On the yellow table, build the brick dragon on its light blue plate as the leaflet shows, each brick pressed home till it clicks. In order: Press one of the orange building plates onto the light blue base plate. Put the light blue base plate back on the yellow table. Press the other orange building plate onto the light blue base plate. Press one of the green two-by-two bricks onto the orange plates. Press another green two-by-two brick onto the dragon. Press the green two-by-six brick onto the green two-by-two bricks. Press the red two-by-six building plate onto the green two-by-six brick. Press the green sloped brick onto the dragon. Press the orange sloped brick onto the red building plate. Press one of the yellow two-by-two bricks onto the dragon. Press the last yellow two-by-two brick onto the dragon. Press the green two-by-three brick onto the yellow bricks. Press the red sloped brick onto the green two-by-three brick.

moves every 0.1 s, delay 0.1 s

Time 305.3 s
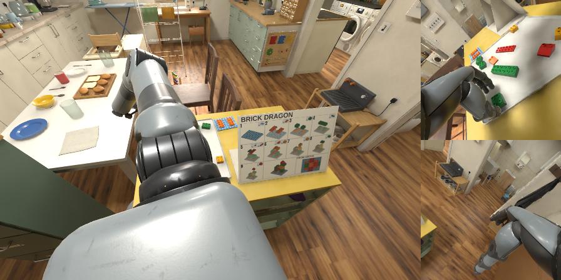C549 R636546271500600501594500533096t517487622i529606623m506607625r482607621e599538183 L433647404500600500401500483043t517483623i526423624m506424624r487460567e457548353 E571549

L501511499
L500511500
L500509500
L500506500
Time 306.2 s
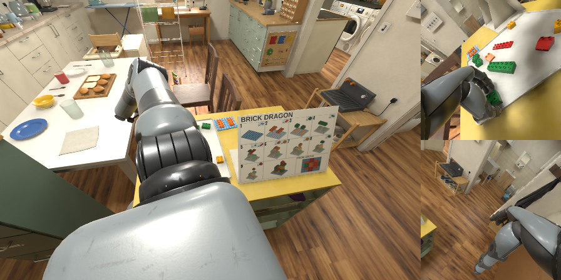C549 R636546271500600501594500533096t517487622i529606623m506607625r482607621e599538183 L433653404500600500401500484043t517483623i526423624m506424624r487460567e456553353 E571549

hold
Lt500494500i500505500m500505500
Lt500489500i499511500m500511500
Lt500488500i499511500m500512500
Lt500490500i499511500m500511500
Lt501498499i500499500m500499499r500500499
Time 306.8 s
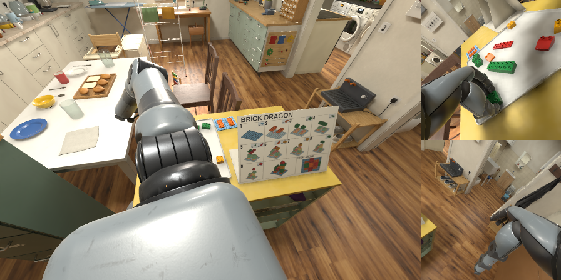C549 R636546271500600501594500533096t517487622i529606623m506607625r482607621e599538183 L433653404500600500401500484028t517476624i526431625m506431625r487460567e456553353 E571549

L500501500t501494498i500500499m500500498r500500497
Lt501490497i500501499m500501498
Lt501491498i500503499r500500497
Lt501490498i500506499m500506498r500500497
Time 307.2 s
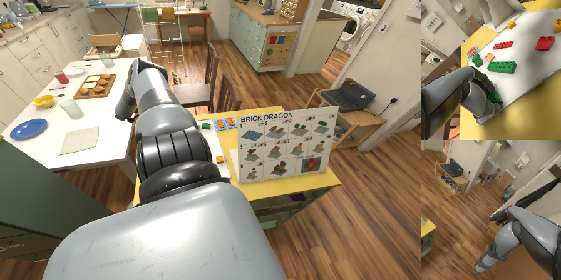C549 R636546271500600501594500533096t517487622i529606623m506607625r482607621e599538183 L433653404500600500401500484028t517475623i526430625m506431624r487460564e456553353 E571549

Lr500500497
L501499500r500500497
L502498500r500500497
L505498500
